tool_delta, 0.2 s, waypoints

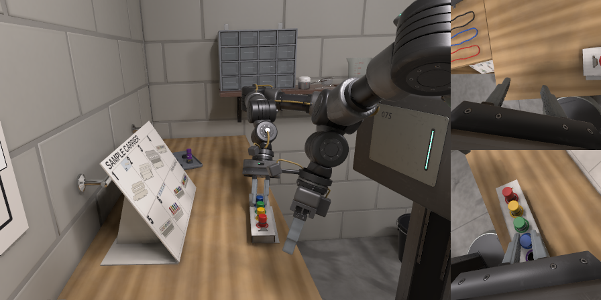R 91 425 804, -12 84 -53, -98 0 22, 21. L 126 381 534, -35 91 -22, 30 33 90, 63. Camera 483, -1 31 95, 100 3 0

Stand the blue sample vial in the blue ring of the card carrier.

R499500501500499500523 L500500500
